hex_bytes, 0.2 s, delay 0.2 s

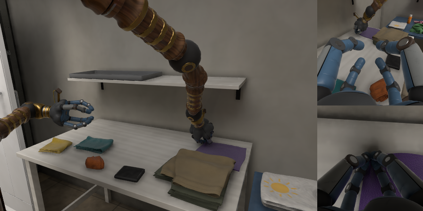R 266 521 1164, 36 76 54, 41 39 -83, 3, tips 0 -10 182, 12 0 182, 3 13 181, -13 -2 181. L -351 296 996, 99 13 3, 11 -70 -70, 44, tips 0 32 179, 32 0 179, 0 -32 179, -32 0 179. Base. Camera 545, -1 25 97, 100 3 0

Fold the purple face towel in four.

8028037F9800800800FFF8008337E27C98037DF8017C87CF8727FE7DC800800800800800800C5E800800800800800800800800800800800800800800800
